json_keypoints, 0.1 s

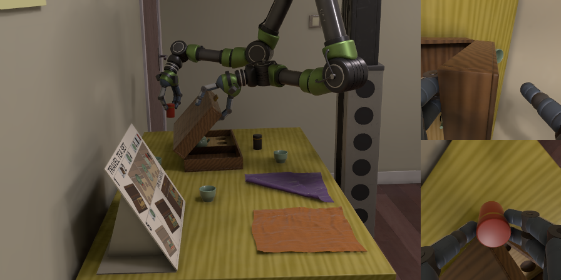R 613 -279 150, 2 0 -100, -61 -79 -1, 28, tips 0 -22 145, 12 23 146, -12 23 146. L 412 106 217, 66 10 -75, 74 11 67, 68, tips 0 43 145, 12 -42 147, -12 -42 147. Base. Camera 236 1889 619, 9 -96 -27, -100 -9 -3
{"right": {"points": [610.2, -279.5, 269.8, 627.1, -260.2, 150.2, 598.1, -297.9, 149.5], "thumb": [0.0, -21.8, 144.7], "index": [11.5, 22.9, 146.4], "middle": [-11.5, 22.9, 146.4]}, "left": {"points": [332.8, 93.9, 306.6, 444.3, 110.3, 246.3, 379.3, 100.9, 187.7], "thumb": [0.0, 43.1, 145.2], "index": [11.5, -42.3, 146.6], "middle": [-11.5, -41.8, 146.9]}, "base": [0.0, 0.0, 0.000]}

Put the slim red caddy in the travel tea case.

{"right": {"points": [597.8, -321.1, 259.9, 608.7, -307.7, 140.0, 589.0, -334.2, 139.8], "thumb": [0.0, -10.2, 140.8], "index": [11.5, 12.0, 143.4], "middle": [-11.5, 12.9, 143.4]}, "left": {"points": [339.6, 95.0, 309.1, 450.8, 111.5, 248.7, 386.4, 102.1, 190.5], "thumb": [0.0, 42.7, 145.2], "index": [11.5, -42.2, 147.0], "middle": [-11.5, -40.6, 146.9]}, "base": [-0.1, 0.0, 0.000]}
